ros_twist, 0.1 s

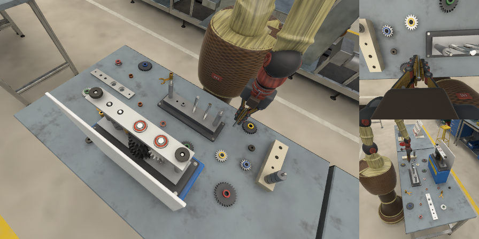R 396 201 140, 0 1 -100, 0 -100 -1, 6. Base. Camera 839 164 675, -46 -24 -86, -58 81 8

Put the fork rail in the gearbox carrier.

twist: {linear: {x: -0.053, y: -0.236, z: 0.006}, angular: {x: 0.00, y: 0.00, z: 0.00}}
gripper: {position: 0.000}
cmd_vel: {linear: {x: 0.000, y: 0.000}, angular: {z: 0.00}}
